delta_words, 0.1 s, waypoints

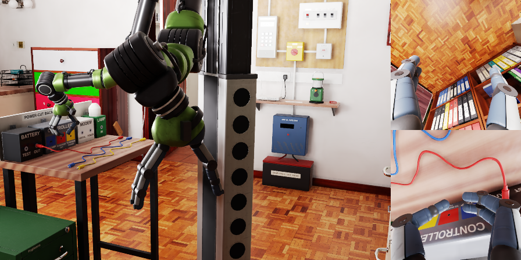R -546 383 1740, -3 100 3, -63 1 -78, 21, tips 0 -20 129, 12 19 131, -12 18 131. L -27 254 697, 0 100 0, 93 0 37, 126, tips 0 75 145, 12 -74 147, -12 -74 147. Base. Camera 1261, 0 20 98, 100 -1 0

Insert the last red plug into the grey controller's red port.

R right 58 down 4 away 86 tipnear 4 cw 26 tipleft 3 open 1t500499500i500500500m500500500 L right 0 tipaway 0 B500500500
